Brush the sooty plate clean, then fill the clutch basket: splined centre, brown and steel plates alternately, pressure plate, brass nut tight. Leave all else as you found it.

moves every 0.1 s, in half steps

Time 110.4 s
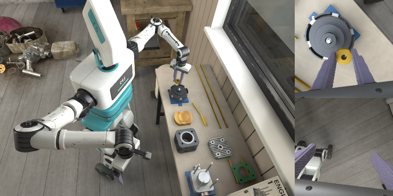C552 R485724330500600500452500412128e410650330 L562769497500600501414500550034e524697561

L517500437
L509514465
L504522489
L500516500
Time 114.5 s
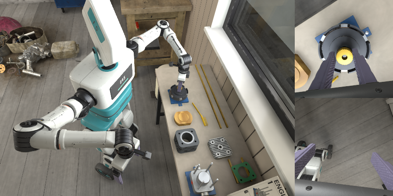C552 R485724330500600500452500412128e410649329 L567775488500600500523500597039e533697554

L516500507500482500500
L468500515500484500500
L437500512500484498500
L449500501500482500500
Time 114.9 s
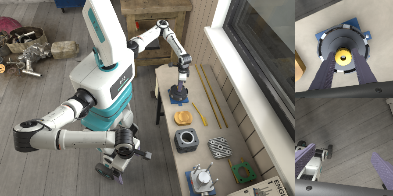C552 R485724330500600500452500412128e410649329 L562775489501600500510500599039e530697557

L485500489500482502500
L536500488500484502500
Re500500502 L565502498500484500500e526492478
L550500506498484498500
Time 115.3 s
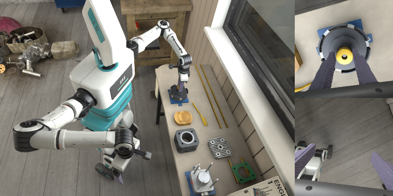C552 R485724330500600500452500412128e410649329 L567775488500600500497500600039e533696554

L515498511500484498500
L464500506500482500500
L435500494500482500500
L452500488500484500500
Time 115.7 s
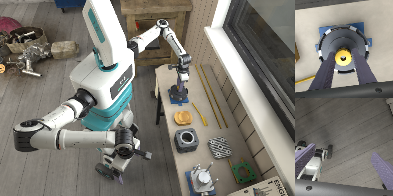C552 R485724330500600500452500412128e410649330 L562775489500600500484500599039e531696556

L491500486500484500500
L536502498500482502500
L563502515500482502500
L547500519500484500500
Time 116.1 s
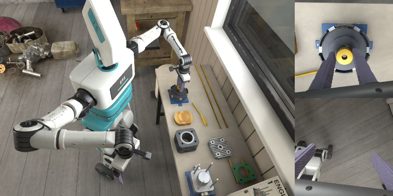C552 R485724330500600500452500412128e410649330 L567775489499600500471500596039e533696555

L509500514500484498500
L464500495500482498500
L440498478500482498500
L458500476500484500500
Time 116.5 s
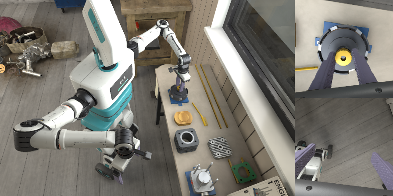C552 R485724330500600500452500412128e410649330 L562775488501600500458500591039e531697556

L493500485500484502500
L534500507500484502500
L557500529500484502500
L541500530500482500500
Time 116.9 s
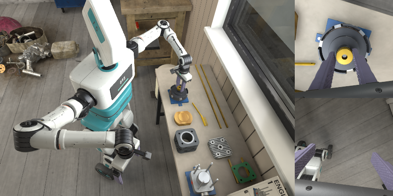C552 R485724330500600500452500412128e410649330 L567775489499600501447499585039e533697555

L506500517500482498500
L467500489500484498500
L449500462500484498500
L464500465500484502500
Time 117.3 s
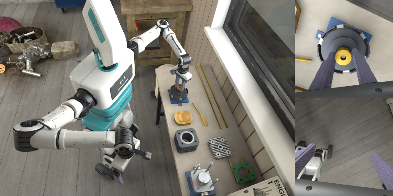C552 R485724330500600500452500412128e410649330 L563775487501600500436501577039e532697555

L496500482500482502500
L530500518500482500500
L547500545500484500500
L531500540500484500500
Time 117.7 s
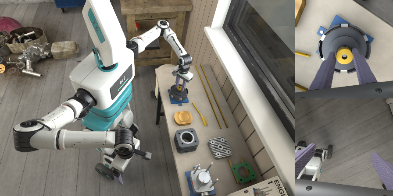C552 R485724330500600500452500412128e410649330 L566775490500600500427500568039e532697556

L499500516500482500500
L471500478500482500500
L461500451500484500500
Re500500502 L474502456500484500500e526494478
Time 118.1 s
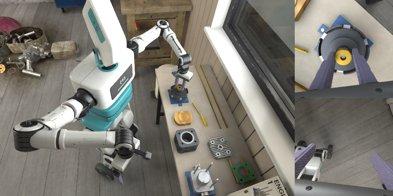C552 R485724330500600500452500412128e410649330 L563775487500600500418500558039e533697555

L500500482500484500500
L525498523500484500500
L534502554500484502500
L528500545500490500500
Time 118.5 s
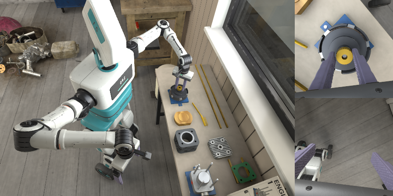C552 R485724330500600500452500412128e410649330 L566776490499600500412499547039e532696556

L512500518
L502500502500500498500
hold
hold
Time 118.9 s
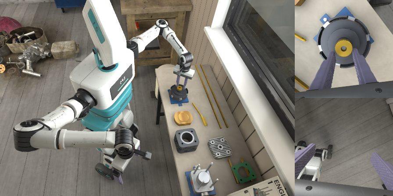C552 R485724330500600500452500412128e410649330 L567776493500600500411500546039e530697557

hold
hold
L502500498
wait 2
L494500501500492500500
L485500499500484500500
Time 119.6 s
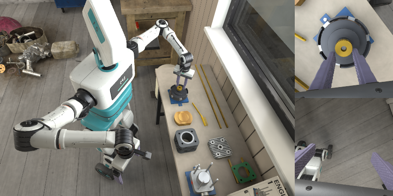C552 R485724330500600500452500412128e410649330 L567776492500600500410500544038e530697557

L475500471500482500500
L475500442500482500500
L487502450500484502500
L507500484500484500500
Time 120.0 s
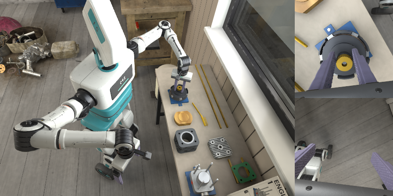C552 R485724330500600500452500412128e410649330 L563776485500600500406500533038e535697553

L517500533498482500500
L518500564498482500500
L509500549500482500500
L493500514500484500500
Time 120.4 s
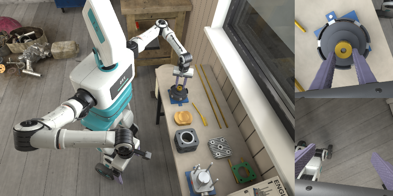C552 R485724330500600500452500412128e410649330 L566776493500600500402500518038e529697557

L487500466500484500500
L490500437502482500500
L500502451500484500500
L510500488500484500500
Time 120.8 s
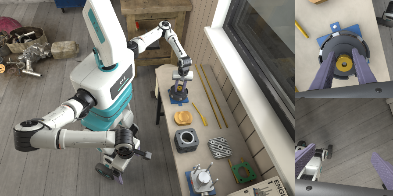C552 R485725329500600500452500412128e410649330 L564776484500600500400500506038e535697552

L510500535500482500500
L502500565500482500500
L493500553500482500500
L488500513500484500500
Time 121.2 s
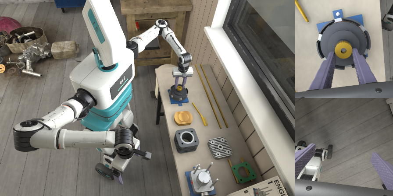C552 R485724330500600500452500412128e410649330 L564776493500600500400500492038e529697558

L496502464500484500500
Re500500502 L506500435500484500500e552492458
L512500450500484500500
L512500489500482500500
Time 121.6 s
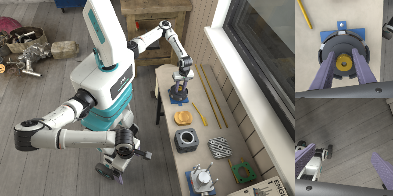C552 R485725330500600500452500412128e410649330 L565776484500600500402500480038e536696552

L500500537500482500500
L485500563500484500500
L481500545500484500500
L485500507500482500500
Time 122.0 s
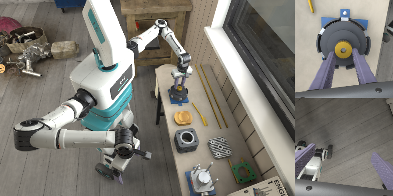C552 R485724330500600500452500412128e410649330 L564776492500600500405500468038e529697558

L505500464500482500500
L524500440500484500500
L525500454500484502500
L514500491500484500500
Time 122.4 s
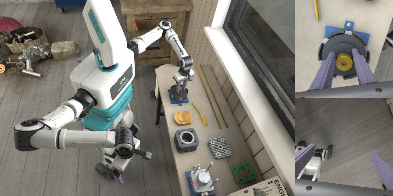C552 R485725330500600500452500412128e410649330 L567776484500600500411500454038e536696552

L491500535500484498500
L469500558498482500500
L468500540500482500500
L482500504502484500500
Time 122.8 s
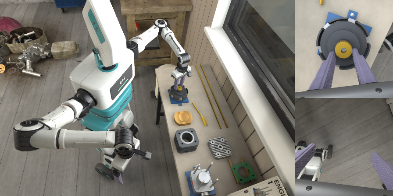C552 R485724330500600500452500412128e410649330 L562776492500600500418500443038e528697558

L513500466500484500500
L540502446500484500500
L536500459500484500500
L519500492500484500500
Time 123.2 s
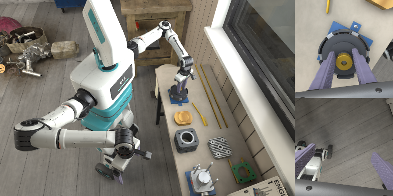C552 R485725330500600500452500412128e410649330 L567776485500600501426500433038e536697552

L484500530498482500500
L455500549498482500500
L459500529500484500500
L483500498500484500500
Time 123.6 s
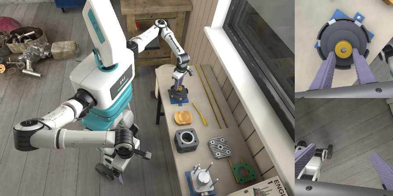C552 R485724330500600500452500412128e410649330 L561776492500600500435500424038e528697558

L522500471500482500500
Re500500500 L550500458500482502500e552492456
L545500472500484500500
R500502498 L520500496500484498500
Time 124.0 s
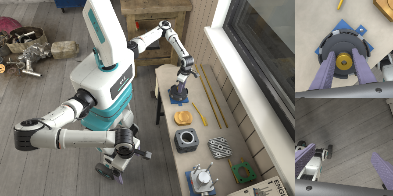C552 R485725330500600500452500412128e410649330 L568776486500600501446500416038e536696552

R498500500 L476500523498484500500
L446500534498484500500
L454500516500484500500
L482500494500482500500
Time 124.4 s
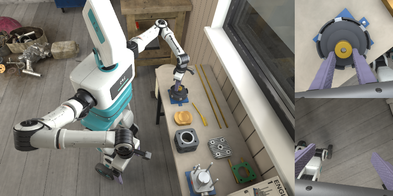C552 R485724330500600500452500412128e410650330 L561776491500600500456500410039e529697558

L530500477500482500500
L558500473500484500500
L535500484
L494500501
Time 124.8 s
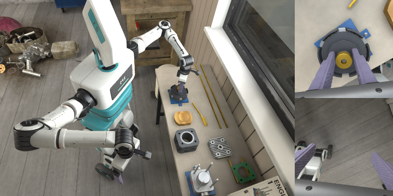C552 R485725330500600500452500412128e410649330 L567776488500600501468500405039e534697554

R498500498 L482500504
R498498500 L488500503
L496500501
L500500500500500502461
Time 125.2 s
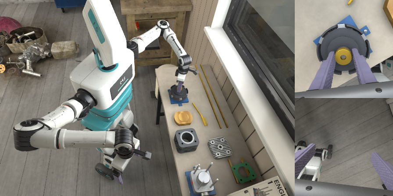C552 R485724330500600500452500412128e410649330 L565776488500600500467500405039e532697555

hold
L500500500500500500500
hold
hold
